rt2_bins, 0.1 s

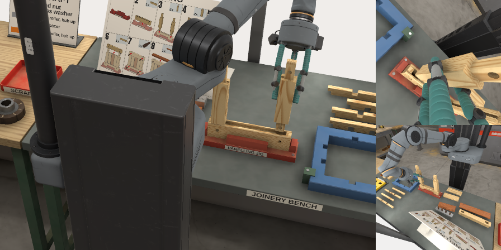R 437 -252 985, -67 1 -74, -74 0 67, 48. Base. Camera -831 -288 1914, 75 18 -64, 25 -97 3

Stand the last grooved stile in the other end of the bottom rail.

0 128 128 128 128 128 128 164 128 128 128
